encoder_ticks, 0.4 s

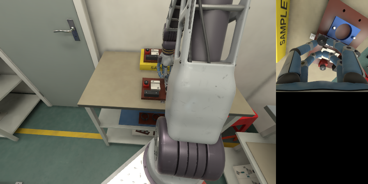R joints 45 27 118 0 34 153, 634 -337 74, 0 -1 -100, -95 30 0, 22, tips 16 -19 147, 18 20 147, -18 7 143, -18 -7 143. Torso joints 373. Base. Camera 287 141 543, 52 -42 -74, -63 -78 0
2558,2357,3393,2044,2438,3787,22,16,-19,147,18,20,147,-18,7,143,-18,-7,143,373,0,0,2048

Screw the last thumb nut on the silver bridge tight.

2560,2354,3390,2043,2443,3787,30,17,-24,146,18,25,146,-18,15,144,-18,-15,144,373,0,0,2048
